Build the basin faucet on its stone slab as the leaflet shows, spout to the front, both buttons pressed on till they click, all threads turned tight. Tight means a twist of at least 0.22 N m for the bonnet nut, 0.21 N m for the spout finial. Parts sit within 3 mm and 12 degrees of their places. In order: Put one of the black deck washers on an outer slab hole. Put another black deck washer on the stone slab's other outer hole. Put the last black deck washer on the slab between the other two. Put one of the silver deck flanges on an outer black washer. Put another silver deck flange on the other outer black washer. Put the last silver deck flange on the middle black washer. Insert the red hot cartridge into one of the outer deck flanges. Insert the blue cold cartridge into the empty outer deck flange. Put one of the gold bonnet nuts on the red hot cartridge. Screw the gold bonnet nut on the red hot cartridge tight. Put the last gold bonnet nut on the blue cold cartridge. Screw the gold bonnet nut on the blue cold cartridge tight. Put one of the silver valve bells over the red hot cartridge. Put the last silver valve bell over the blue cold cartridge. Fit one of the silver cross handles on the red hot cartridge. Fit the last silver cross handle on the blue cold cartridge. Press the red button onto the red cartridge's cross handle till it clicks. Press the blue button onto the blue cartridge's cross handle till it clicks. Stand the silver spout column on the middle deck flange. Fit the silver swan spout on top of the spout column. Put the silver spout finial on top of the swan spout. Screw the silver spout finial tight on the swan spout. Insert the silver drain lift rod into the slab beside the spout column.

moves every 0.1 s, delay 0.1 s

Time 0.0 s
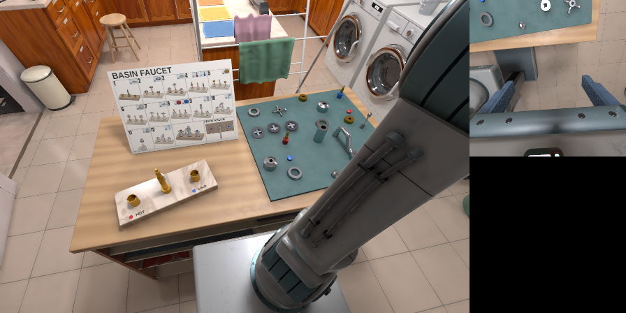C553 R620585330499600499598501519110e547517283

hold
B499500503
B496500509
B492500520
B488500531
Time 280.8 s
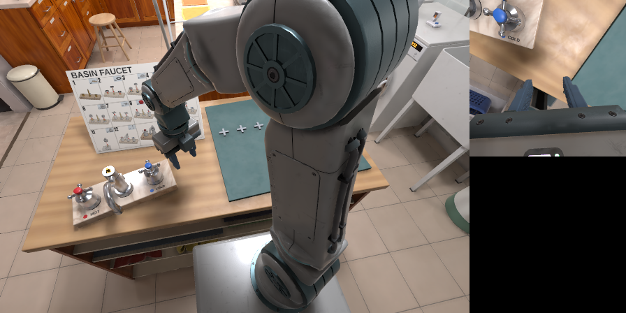C553 R470628341500600499568501573049e518518290

R555512506500501499500
R555513506500502499500
R555513506
R555513506501501500500
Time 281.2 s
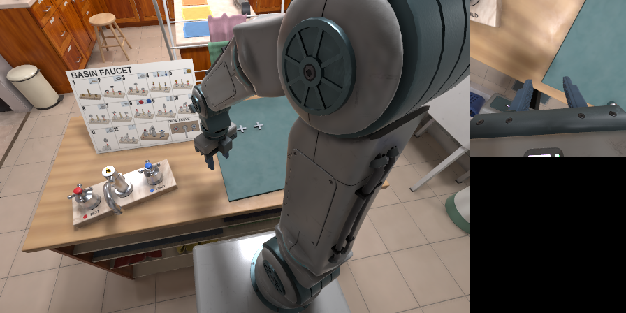C553 R493633344500600499569501572049e525517286

R555512507501502500500
R556512507
R556513506500501499500
R555513506500501499500
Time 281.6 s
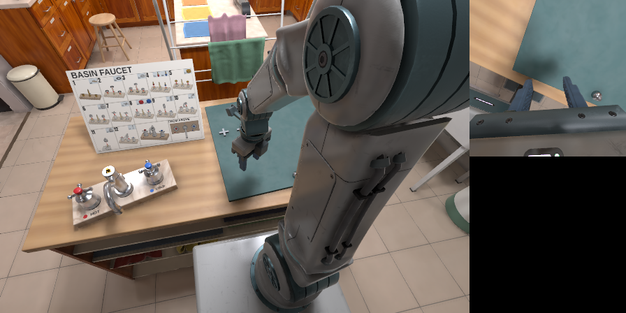C553 R516639347500600499571501570049e529516287

R555513506500502499500
R555513507
R554512507500501500500
R551513506500501500500e508506524
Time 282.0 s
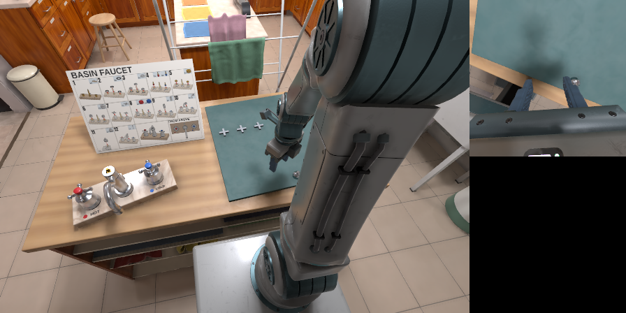C553 R540644349500600499572501569049e532518294

R538516504
R522517503500501499500
R509512501
hold
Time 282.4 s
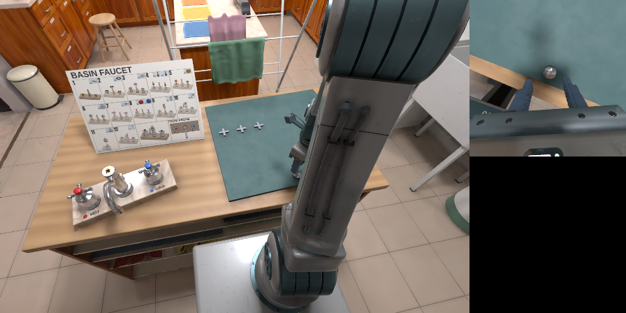C553 R556651351499600499573501568049e535521304

hold
hold
R499508500
R499517500
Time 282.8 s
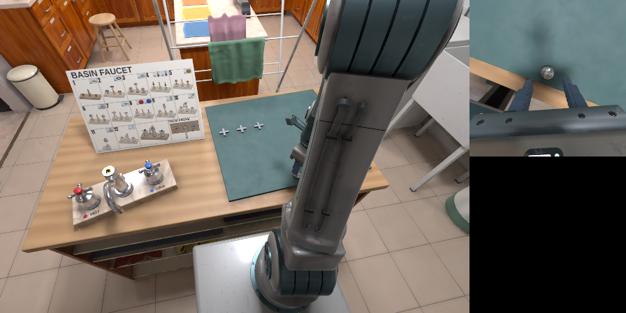C553 R556652351500600499573501568049e535521305

R500522500
R501521500
R500518500
R500515500501500500488
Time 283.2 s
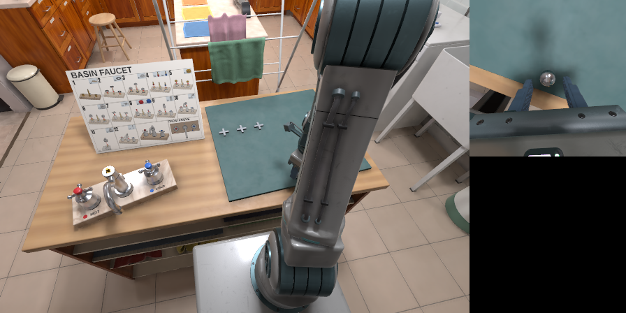C553 R556660351500600499573501568049e537524313

R500509500
R500504500500500500500
hold
hold
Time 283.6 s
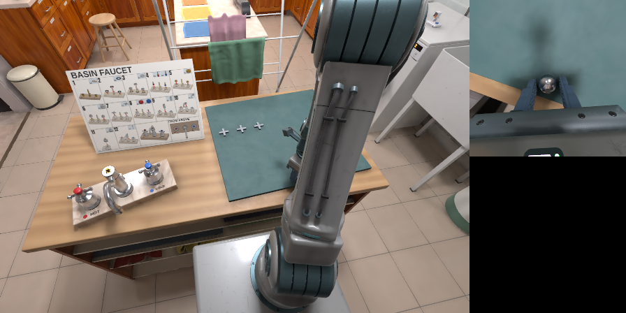C553 R556664351500600499573501568037e538526317

R500500500500500500463
hold
hold
hold
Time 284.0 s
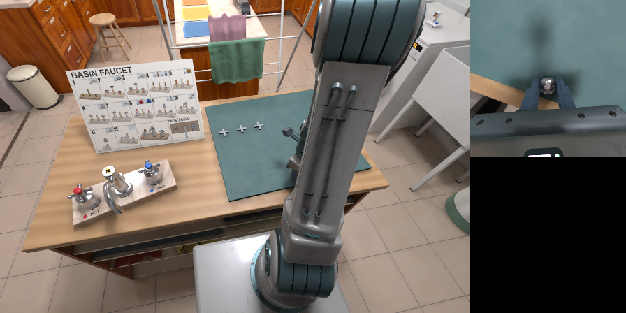C553 R556664351500600499573501568026e538527317

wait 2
R500489500
R497479500500499500500
R485474498500493500500
R472475496500487500500
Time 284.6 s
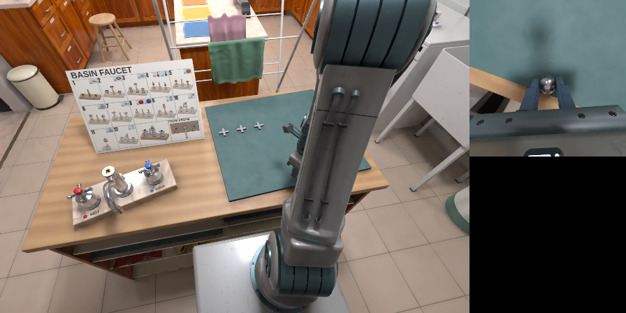C553 R555659351500600499572501569026e537524313

R462480496500483500500
R458486495500482500500
R457489495500481500500
R457488495500481500500
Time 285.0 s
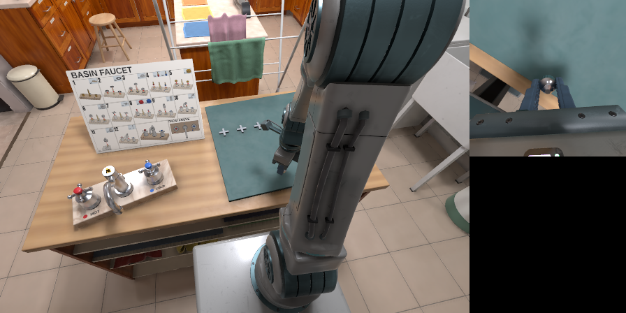C553 R539651349500600500553500585026e531520301

R456488495499480501500
R456488495499480501500
R457489495500481500500
R457489495500481500500
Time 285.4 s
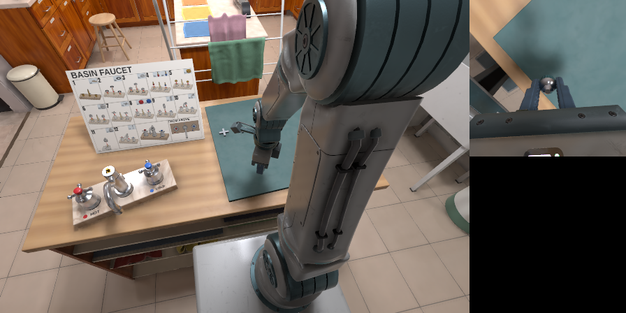C553 R519645347501600499523501597026e527518293

R456488495500481501500
R456488496500481501500
R457488495500480500500
R457489495500480500500
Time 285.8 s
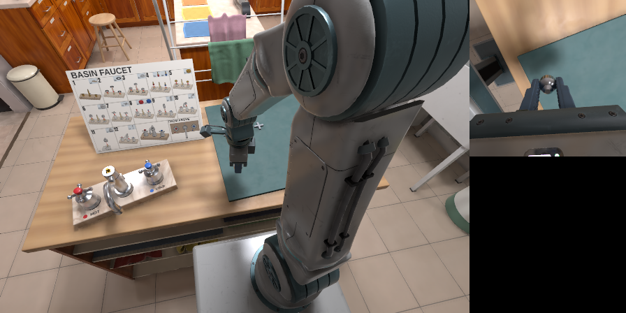C553 R502641345501600499498501600026e525517291

R457489495500481501500
R457488495500481501500
R457488495500481500500
R456489496500481500500
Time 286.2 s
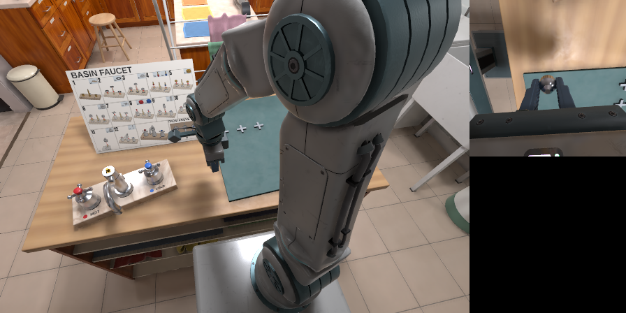C553 R484636343501600500469500595026e522517290

R456489496500481500500
R457488495500480500500
R457488495500480501500
R457489495499481501500
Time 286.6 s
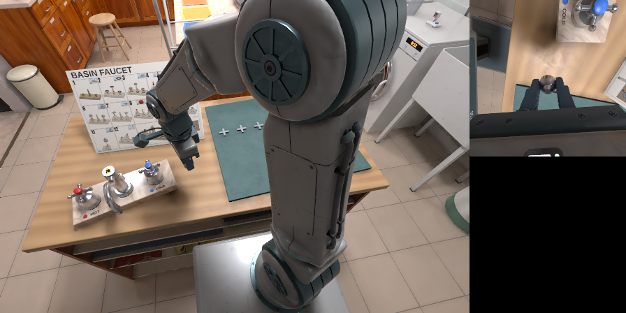C553 R466631341501600500443501582026e517519293

R457489495499481500500e482505508
R457488495500481500500
R457488495500481501500
R457489495500481501500
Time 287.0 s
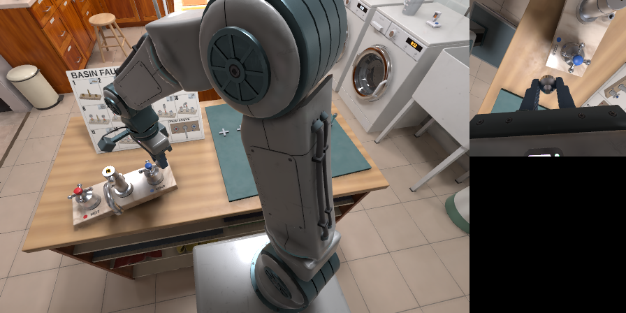C553 R447627339501600499422501563026e510521297

R457489496500481500500
R456488495500481500500
R457488495500481501500
R458490495500481501500
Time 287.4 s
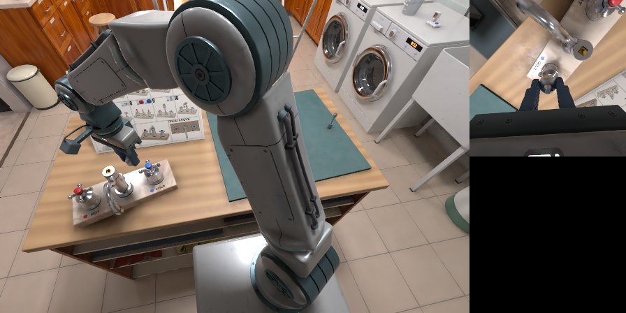C553 R429622337501600499408501538026e501525302

R460496496501482500500
R464505496500484500500
R477514497500490501500
R492518499500496501500
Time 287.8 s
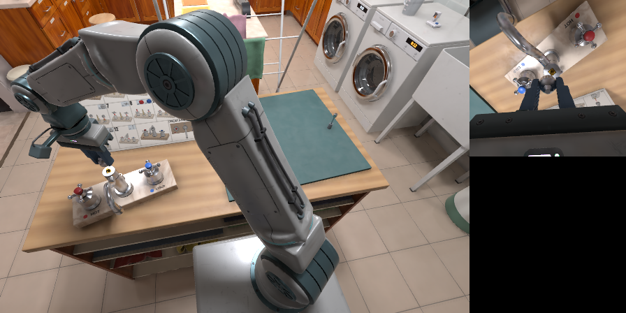C553 R413622335501600499401501514026e491532307

R500512500
R501504500
hold
R500500500
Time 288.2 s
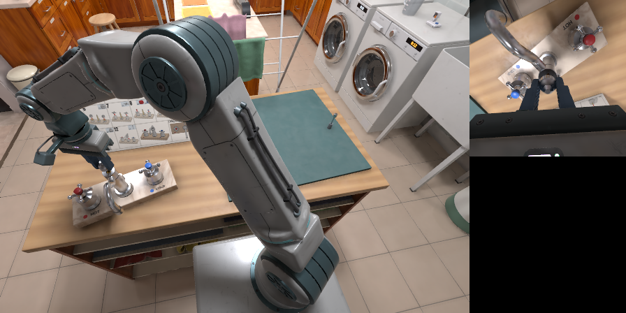C553 R412626335501600500401501513026e489534308

hold
R500502500
R501504500501500500500
R501505500
R500505500
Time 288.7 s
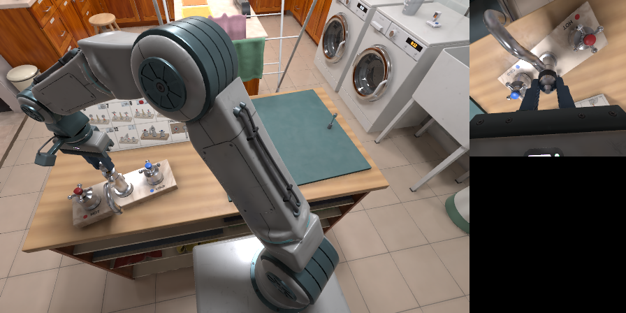C553 R412627335501600500401501513026e488534308

R500505500
R500505500
R501503500
hold
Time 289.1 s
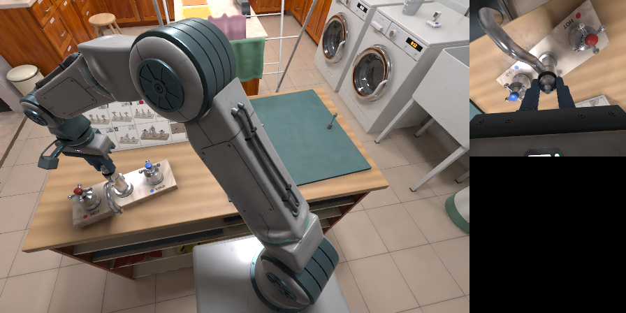C553 R411629335501600501401500513026e488535309

hold
R501501500500522500500
R501501500500545500500
R500501500500555500500
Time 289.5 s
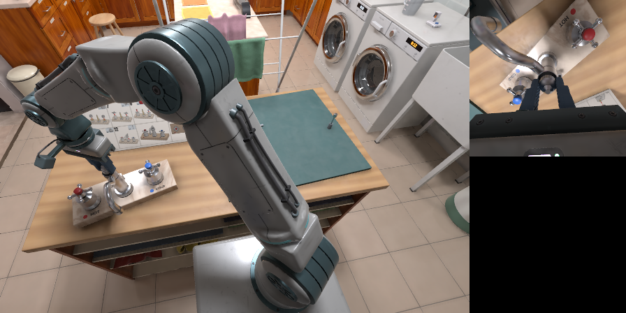C553 R411629335501600501406500533026e487535308

R500501499500556501500
R500501499500556501500e493498485
R500501499500556501500
R500501499500555500500
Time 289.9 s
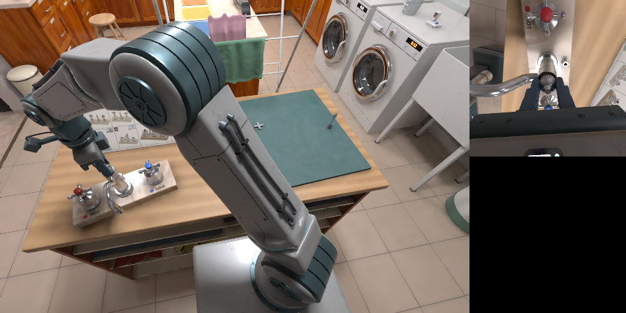C553 R411629335501600500460500592026e485534303

R500501500500555500500
R500501500500556501500
R500501499500556501500
R500501499500556500500
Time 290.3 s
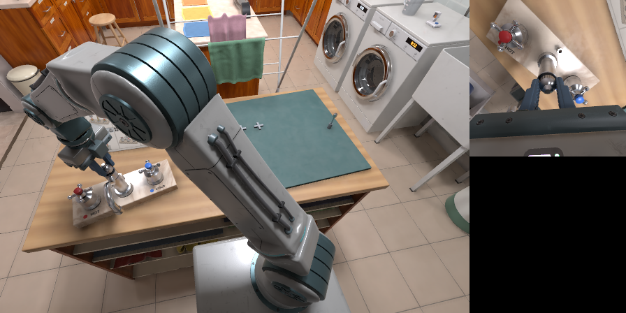C553 R411629335501600500539499592026e482534298

R500501499500556500500
R500501499500556501500
R500501499500555501500e492502485
R500501499500555501500
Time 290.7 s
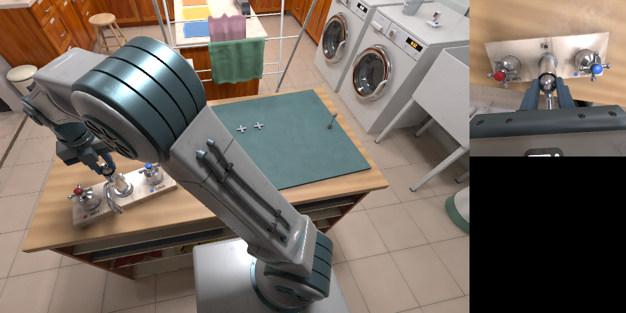C553 R411629335501600501597499525026e479534292

R500501499500556501500
R500501499500556501500
R500501499500556501500
R500501499500556501500
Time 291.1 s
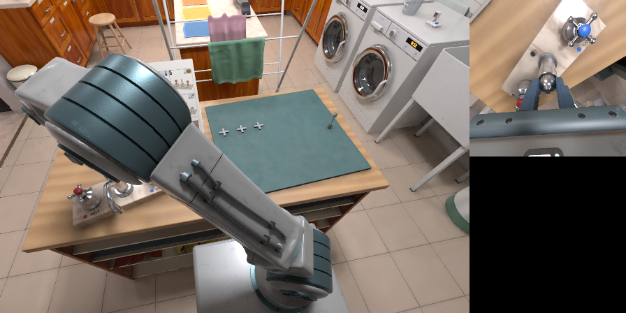C553 R412629335501600500590499456026e476535288

R500501499500556501500
R500501499501555501500
R500501499501553501500
R500501499501543501500
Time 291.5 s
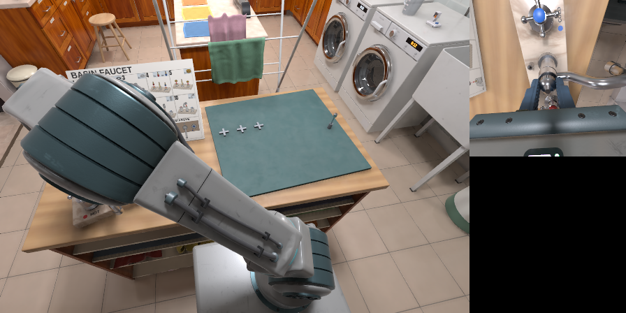C553 R412629335501600500530500405026e473536283

R500501499501530501510
R500501499501517500500e496503492
R500500500501503500500
R500500500500479500500
